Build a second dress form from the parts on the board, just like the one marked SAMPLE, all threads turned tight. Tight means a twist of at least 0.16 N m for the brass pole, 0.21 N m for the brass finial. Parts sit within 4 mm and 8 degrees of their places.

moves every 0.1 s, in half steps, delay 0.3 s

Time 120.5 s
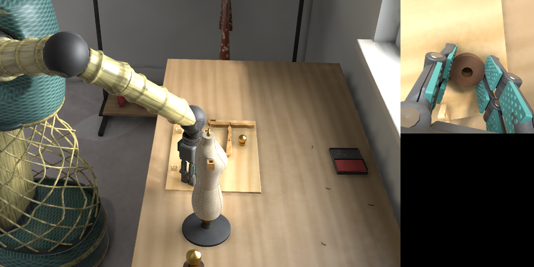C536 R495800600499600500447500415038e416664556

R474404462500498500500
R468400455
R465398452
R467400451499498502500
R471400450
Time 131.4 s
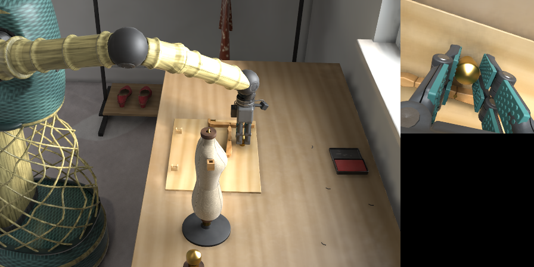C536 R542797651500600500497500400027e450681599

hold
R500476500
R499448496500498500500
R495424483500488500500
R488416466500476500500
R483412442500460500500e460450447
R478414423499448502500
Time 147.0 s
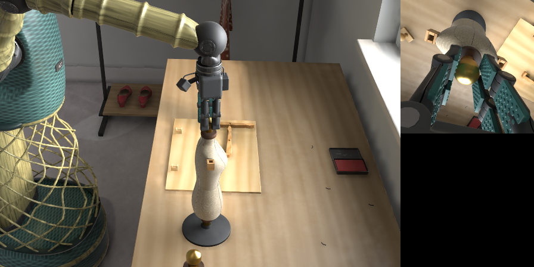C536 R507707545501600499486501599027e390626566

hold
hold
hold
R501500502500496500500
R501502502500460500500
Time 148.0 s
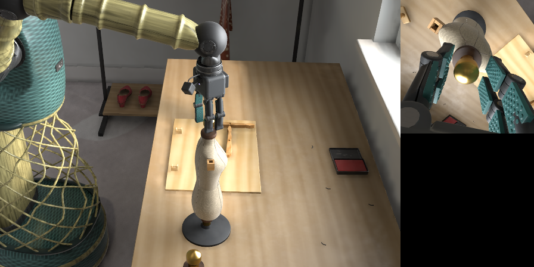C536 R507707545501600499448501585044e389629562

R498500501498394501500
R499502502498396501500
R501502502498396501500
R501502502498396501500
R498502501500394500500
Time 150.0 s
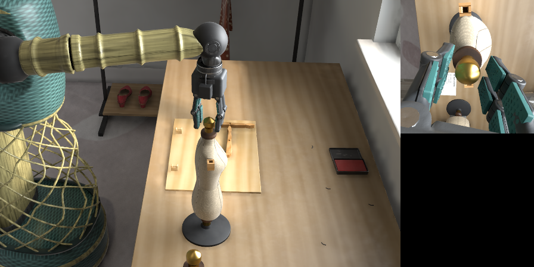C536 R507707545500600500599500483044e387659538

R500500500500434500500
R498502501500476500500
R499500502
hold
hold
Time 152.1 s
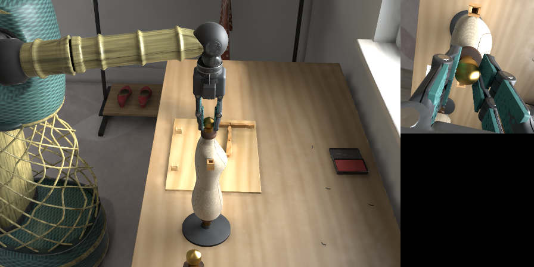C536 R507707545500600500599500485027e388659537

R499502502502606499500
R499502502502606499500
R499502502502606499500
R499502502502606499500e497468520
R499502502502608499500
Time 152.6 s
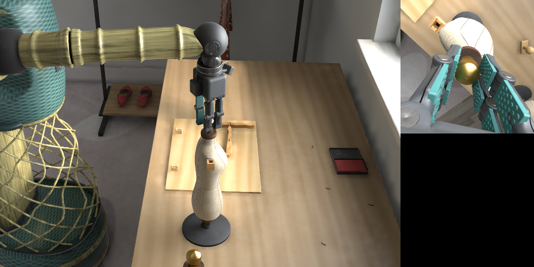C536 R507707545500600500540500409027e387654540

R499502502502606499500
R499502502502606499500
R499502502502606499500
R501502502502606499500
R499502502502606499500
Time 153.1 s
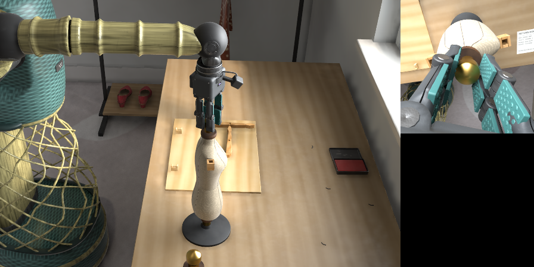C536 R507707545500600500444500417027e387647545

R499502502501606498500
R501502502501606498500
R501502502501606498500
R499502502501606498500e503460539
R499502502499606498500
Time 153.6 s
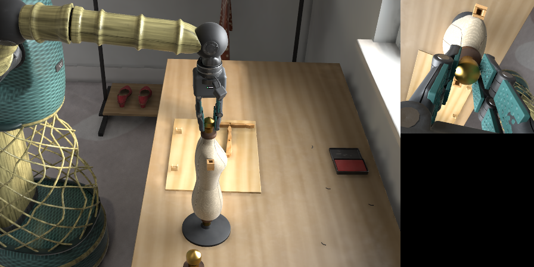C536 R507707545500600500400500503027e387639551

R501502502500606500500
R501502502500606500500
R499502502500594500500
R499502502500552500500
R501502502500516500500
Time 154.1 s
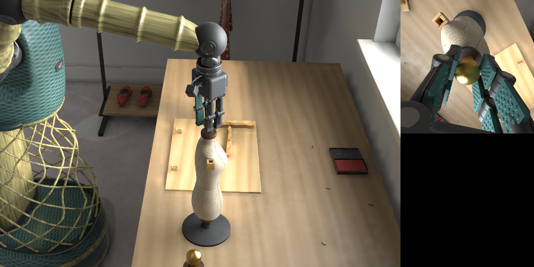C536 R507707545501600500450500586027e389630561

hold
hold
R501502502500498500517
hold
hold
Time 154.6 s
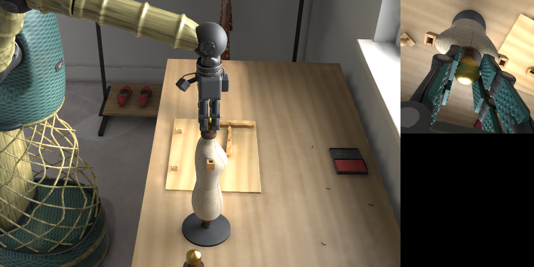C536 R507707545501600499492501600027e390626567

hold
R499500502500488500500
R499500502500450500500
R500502500498414501500
R499502498498400501500
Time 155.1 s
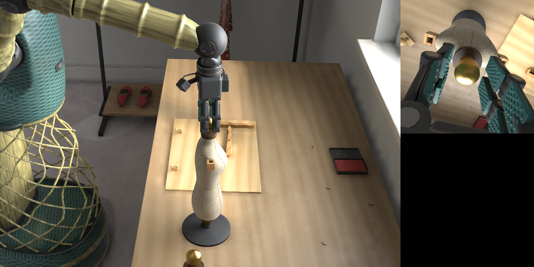C536 R507708545501600499491501600044e390626567

R500502500500398500500
R499502502500398500500
R499502502498400501500
R501502502498398501500
R501502502498398501500
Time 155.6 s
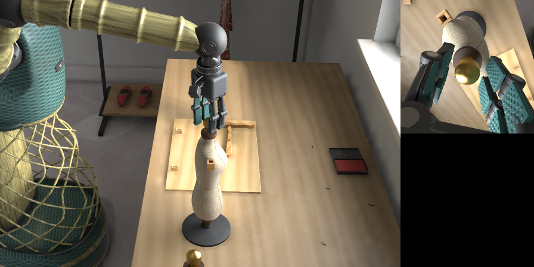C536 R507707545501600500426501567044e388633557

R500502500498398501500
R498500501500398500500
R498502501500400500500
R501502502498400501500
R501504502498398501500
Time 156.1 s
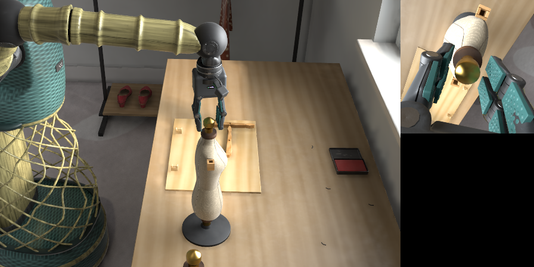C536 R507707545501600500403501477044e387641549

R501502502498398501500
R498502501498398501500
R499500502500400500500
R501500502500400500500
R501502502498400501500
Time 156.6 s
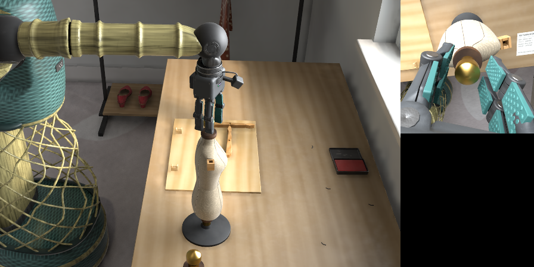C536 R507707545500600500464500407044e387649543

R501502502498398501500
R499502502498398501500
R499502502500400500500
R499502502500398500500
R501502502498398501500
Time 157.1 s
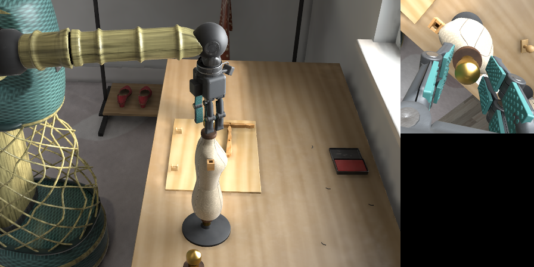C536 R507707545500600500556500417044e387655539

R501500502498400501500
R501500502498398501500
R499502502498412501500
R498502501498450501500
hold
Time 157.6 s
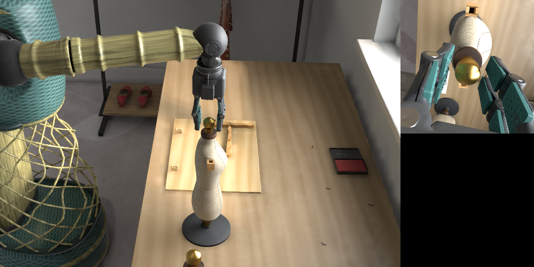C536 R507707545500600500600500498044e387661537

hold
R501500502500502500460
R501500502500500500460
R501502502500500500460
R501502502500500500490
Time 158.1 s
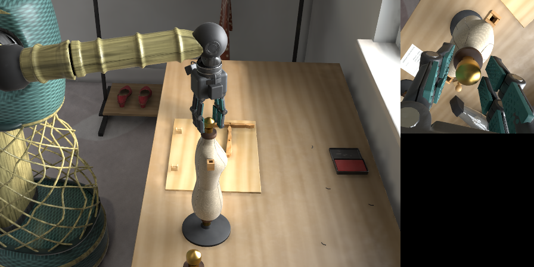C536 R507707545500600499592500539044e388663536

R499502502500500500490
R499502502500500500490
R499502502500502500500
R499502502500532500500e496466516
R499502502502574499500
R499502502502598499500e497466518
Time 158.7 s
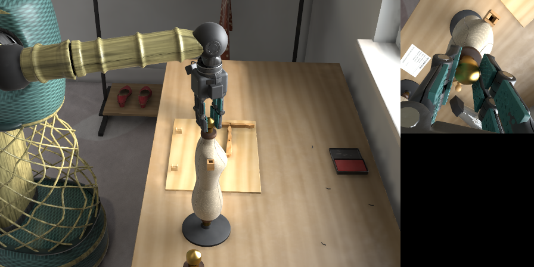C536 R507707545500600499592500539027e388663536

R501502502502604499500
R499502502502606499500
R499502502502606499500
R499502502502604499500
R499502502502604499500
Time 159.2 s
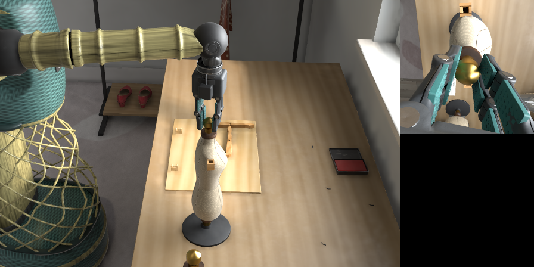C536 R507707545500600500594500465027e387655540

R499502502502604499500
R499502502502604499500
R501502502502604499500
R499502502502598499500
R499502502502594499500
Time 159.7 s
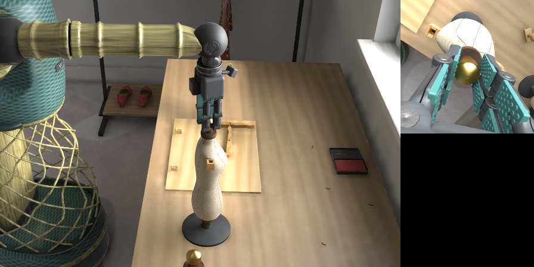C536 R507707545500600500521500402027e387649543

R501502502502596499500
R499502502504600499500
R499502502504604499500
R501502502502608499500
R501502502501610498500
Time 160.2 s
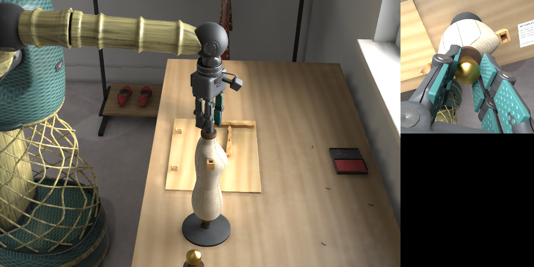C536 R507707545500600499434500425027e387643548

R499502502501610498500
R499502502501610498500
R501502502501610498500
R501504502500610500500
R501504502500610500500
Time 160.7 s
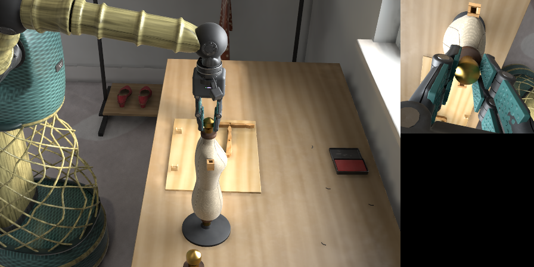C536 R507708545500600500402500518027e388635555

R501504502500610500500
R499504502500608500500
R501504502500576500500
R501502502500534500500
hold
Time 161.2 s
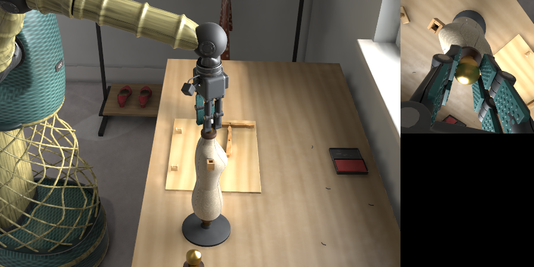C536 R507708545501600500466501594027e390626567

hold
R501502502500498500517
hold
hold
R498502501
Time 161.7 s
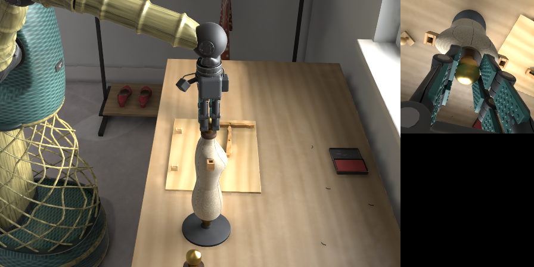C536 R507708545501600499490501600027e392623571

R498502501500486500500
R501502502500446500500
R501502502498408501500
R499502498498392501500
R500500500498390501500e488528460
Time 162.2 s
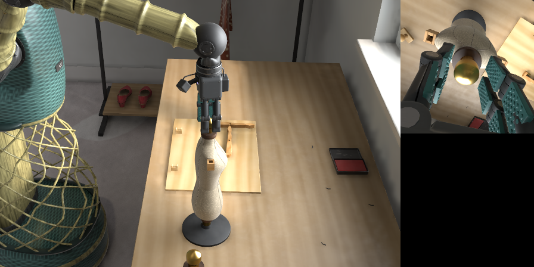C536 R507708546501600499480501598044e391624570

R499500502498392501500
R499502504498392501500
R499502502501390502500
R500502500501392502500
R500502500498392501500
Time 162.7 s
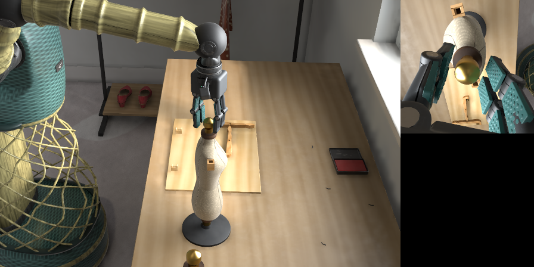C536 R507708546501600499406501535044e388632559

R499502502498390501500
R499500502500392500500
R500502500500392500500
R500502500500394500500e499520484
R499504502498394501500
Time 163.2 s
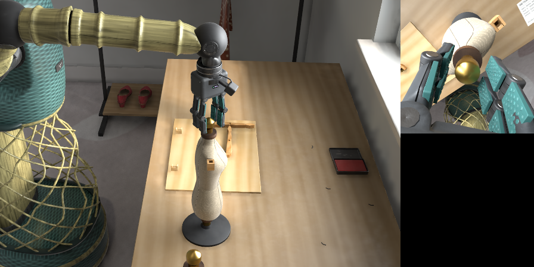C536 R507708546500600500423500436044e387641549

R501500504498396501500
R501500502500396500500
R500504500500396500500
R499504502498396501500
R499502502498396501500
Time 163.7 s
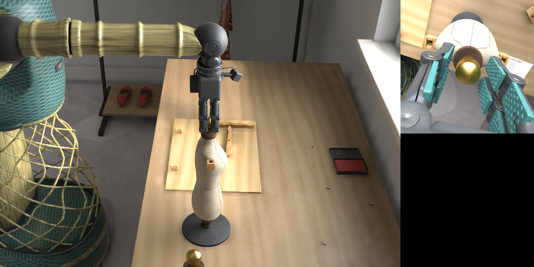C536 R507707545500600500512500401044e387648544

R501500502500396500500
R501500502500396500500
R501502502498396501500
R499502502498396501500
R499502502498396501500
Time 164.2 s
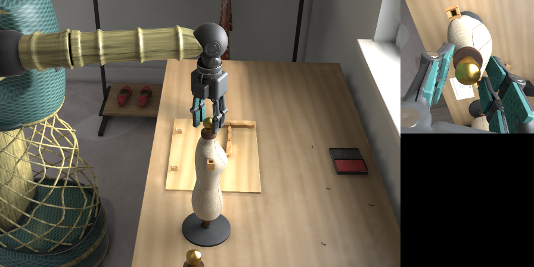C536 R507708545500600500590500456044e387655539

R501500502498396501500
R501502502498396501500
R501502502500422500500
R498500501500464500500
R498502501500490500500
